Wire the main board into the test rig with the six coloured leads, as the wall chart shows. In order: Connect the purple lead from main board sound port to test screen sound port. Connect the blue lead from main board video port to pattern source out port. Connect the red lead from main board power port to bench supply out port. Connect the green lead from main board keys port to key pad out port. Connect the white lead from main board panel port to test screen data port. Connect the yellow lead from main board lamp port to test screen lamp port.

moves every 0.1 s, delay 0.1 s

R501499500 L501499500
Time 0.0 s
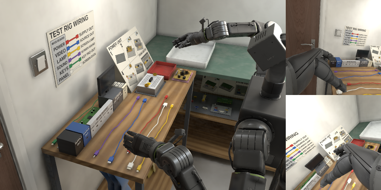C531 R542618557414547478484517597081t513490603i518589604m503590605r489590602l476588586e652609570 L501651428498558582595528483081t513510603i518411604m503411605r489410602l476412586e563685349

B499495503
B497482510
L502499501 B495466518
B493454524
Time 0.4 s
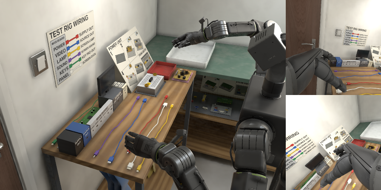C531 R542618559415547476481516597081t513490603i518589604m503590605r489590602l476588586e653610577 L504652429496557582595527486081t513510603i518411604m503411605r489410602l476412586e569685353

B492450526
B493455524
B495468517
R497499494 B498486508
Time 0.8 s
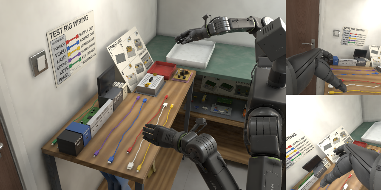C531 R548619572417546470475517595081t513490603i518589604m503590605r489590602l476588586e655609593 L518651439490558581596528492081t513510603i518411604m503411605r489410602l476412586e586685365

hold
hold
hold
hold
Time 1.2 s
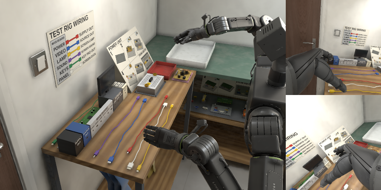C531 R546618569417547470475516595081t513490603i518589604m503590605r489590602l476588586e655609594 L517652437490557581596527493081t513510603i518411604m503411605r489410602l476412586e587685366

hold
hold
hold
hold
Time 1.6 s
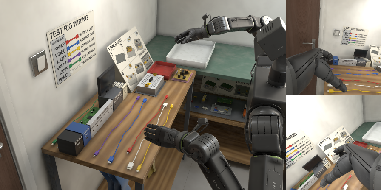C531 R546618571417547470475517595081t513490603i518589604m503590605r489590602l476588586e655609594 L517651438490558581596527493081t513510603i518411604m503411605r489410602l476412586e587685365

hold
hold
hold
Li499500500m500506500r500501500
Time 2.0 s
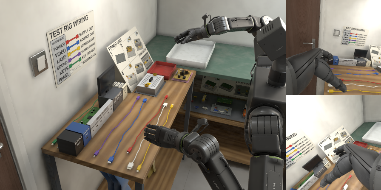C531 R547618571417547470475517595081t513490603i518589604m503590605r489590602l476588586e655609594 L517651438490558581596528493081t513510603i518411604m503411605r489410602l476412586e587685365

Li498500500m500528495r500517501l501507503
Li496500500m501547477r501544490l503531505
Li496500500m502543463r502553464l506551489
Lm502524466r502537456l505546464
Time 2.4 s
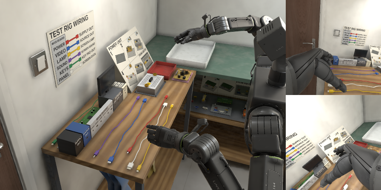C531 R546618570417547470475517595081t513490603i518589604m503590605r489590602l476588586e655609594 L517651438490558581596528493068t513510603i515411604m503449592r490442599l478432591e587685365

Ll505523460
Lm500502494r501502488l501503475
Lm500501496r500500498l500500494
Lr500499496l500500498
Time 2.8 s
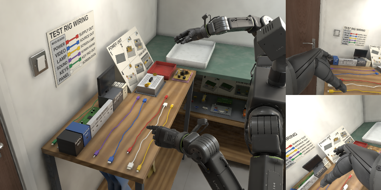C531 R546618570417547470475517595081t513490603i518589604m503590605r489590602l476588586e655609594 L517651438490558581596528493060t513511603i513412604m505463565r492467559l483467552e587685365

Ri499500500m500494500r500499500 Lr500499496
Ri497500500m500472495r500483501l501493503
Ri496500500m501453477r501456489l503469505
Ri496500500m502457463r502447464l506449489
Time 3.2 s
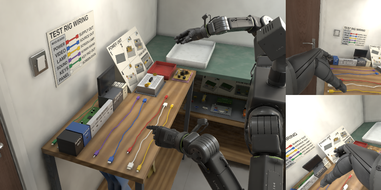C531 R546618570417547470475517595078t513490603i516589604m503571603r489580603l477583588e655609594 L517651438490558581596528493060t513511603i513412604m505464563r492466556l482467550e587685365

Rm502476466r502464455l505454464
Rm501492481r501487467l505477460
Rr501499486l501497475
Rm500499496r500500496l500500494
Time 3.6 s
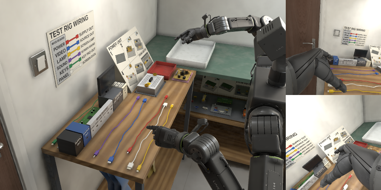C531 R546618570417547470475517595060t513489603i513588604m505536566r492534558l482533552e655609594 L517651438490558581596528493060t513511603i513412604m505464563r492466555l482467550e587685365

Rl500500498
R502500502r500500498
R503500506501501500500m500500499
R505501513502501500500e506505501
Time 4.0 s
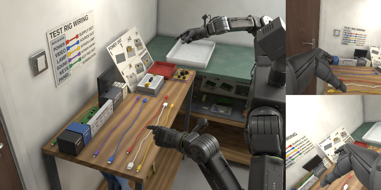C531 R547618571417547470475516595060t513489603i513588604m505536563r492534556l482533550e655610594 L517651438490558581596528493060t513511603i513412604m505464563r492466555l482467550e587685365

R507502521503502500500e510508501
R510504528505502499500e514512502
R512507535506502498500e517517503
R514511541507502498500e518523504
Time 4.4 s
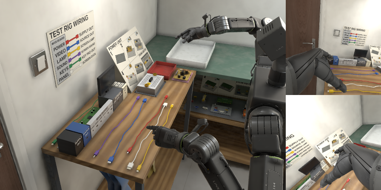C531 R549620579417549473477512596060t513489603i513588604m505536563r492534555l482533550e659613595 L517651438490558581596528493060t513511603i513412604m505464563r492466555l482467550e587685365

R515515544507502497500e518528505
R514521545508500496500e517533506
R512527542508498495500e513538507
R508534538509496494500e508542508
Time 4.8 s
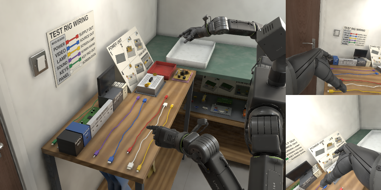C531 R553626593419554478477506597060t513489603i513588604m505536563r492534555l482533550e665623597 L517651438490558581596528492060t513511603i513412604m505464563r492466555l482467550e586685365

R502540531510493493500e501545509
R494546521512489491500e493545510
R484549509514484490500e483545510
R474551496516480489500e473543510 Le501500499
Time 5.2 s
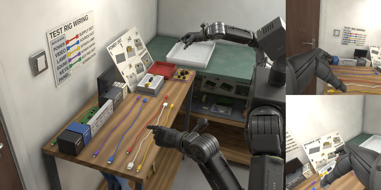C531 R552639601426563476467497594060t513489603i513588604m505536563r492534555l482533550e664637599 L518651438490558581596528492060t513511603i513412604m505464563r492466555l482467550e587685366

R465549483519476489500e464538511
R458545471523473489500e455531509
R453541459527469488500e450521508
R451536452532467488500e445511506
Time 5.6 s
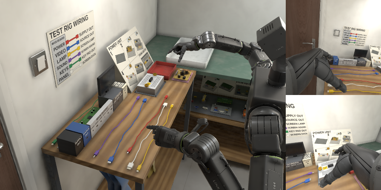C531 R543653596439575473445485582060t513489603i513588604m505536563r492534555l482533550e655647602 L517651438490558581596528493060t513511603i513412604m505464563r492466555l482467550e587685365

R452530447536466489500e442500503
R455525447540466489500e443490501
R460520449543466490500e443481497
R465516456545468490500e448472494 Le501499500
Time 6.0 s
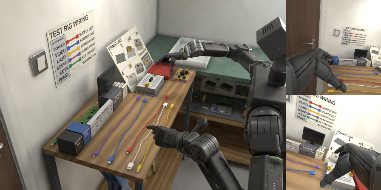C531 R528663581457589486418468548060t513489603i513588604m505536563r492534555l482533550e638649603 L517651438490558581596528493060t513511603i513412604m505464563r492466555l482467550e587685365

R470512464546470490500e453467492
R476508474547473491500e458462489
R481504484546476491500e466459488
R485500493545479492500e472457486
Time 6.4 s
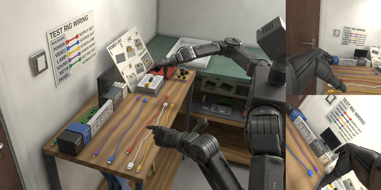C531 R518668570466591525406466496060t513489603i513588604m505536563r492534555l482533550e620636600 L517651438490558581596528493060t513511603i513412604m505464563r492466555l482467550e587685365

R488496501542483492500e478458486
R491494506538486493500e483461486
R494492510533489494500e488466487
R497492511527492495500e491472488
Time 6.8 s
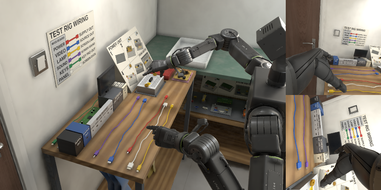C531 R514666572466576555407482468060t513489603i513588604m505536563r492534555l482533550e614624596 L517651437490558581596528493060t513511603i513412604m505464563r492466555l482467550e587685365

R498492511522494496500e494478490
R499493508515496497500e496484493
R500495505509498498500
hold
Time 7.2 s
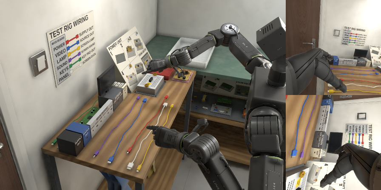C531 R513663575465565567409492460060t513489603i513588604m505536563r492534555l482533550e612618593 L517651437490558581596528493060t513511603i513412604m505464563r492466555l482467550e587685365

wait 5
R502499500
hold
hold
hold
hold
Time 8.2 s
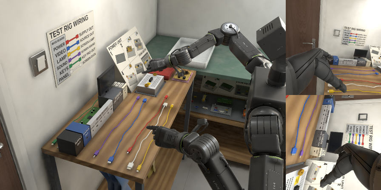C531 R513663576465564568409493460060t513489603i513588604m505536563r492534555l482533550e612618593 L517651438490558581596528493060t513511603i513412604m505464563r492466555l482467550e587685365

Le495507506
Le491513512
Rt500502501i500498501 Lt500498501i500502501e488517516
R500502501500501500500t500507501i500492501 L496502503496500501500t500493501i500508501
R498505501500503500500t500512501i500488501 L491506506492500501500t500489501i500512501
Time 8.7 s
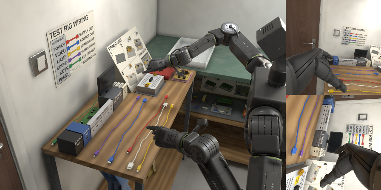C531 R513663576465564568409493460059t513490603i513586605m505536563r492534555l482533550e612618593 L517651437490558581596528493059t513510603i513414605m505464563r492466555l482467550e584689369

R496509502500506500500t500512501i500488500 L483511511485499502500t500488501i500512500
R493512502500508501500i500489500 L476515516480498503500i500511500
R492515503501510500500t500504499i500489500 L471518519476498503500i500511500
R491517504500511500500t500503498i500488500 L469520520475498504500t500496498i500512500e467444485
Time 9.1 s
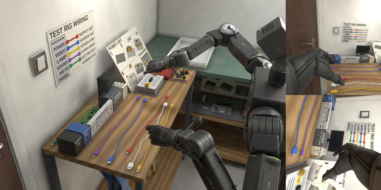C531 R512666576470564570406493466037t513504606i513571606m505536563r492534555l482533550e608619592 L512655441488569571595528489037t513496606i513429606m505464563r492466555l482467550e577680365

R492516503500510500500t500508499i500489500 L471519519476498504500t500492499i500511500e467444489
R493514503500509500500t500510500i500494500 L474517517478498504500t500490500i500505500e470440492
R494512503500508501500t500511500i500496500 L476516515480498503500t500489500i500504500e472434495
R494512503501508501500t500511500 L476516511481498503500t500489500
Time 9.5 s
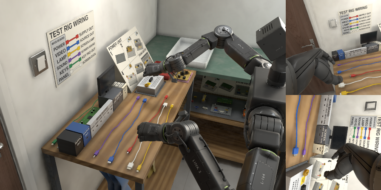C531 R509671577477564573403493475025t513510604i513560606m505536563r492534555l482533550e604621590 L503661446485583554595528484025t513490604i513440606m505464563r492466555l482467550e569666362

R493513503500508501500t500508499i501488497m500500499r500500499l500500499 L475517510480497503500t500492499i501512497m500500499r500500499l500500499e464496522
R492514503500509500500t499500500i500499500m500501500r500501500 L474518513479498503500t499500500i500501500r499500500l500500499e459521534
R491515503500510500500t500501500i499500500r500500501 L471519519477498504500t500499500i499500500r499500500l501500500e454524543
R491516503500510500500t501514497i501490497m500500499r500500499l500500499 L470520523475499504500t501486497i501510497m500500499r500500499l500500499e454516546
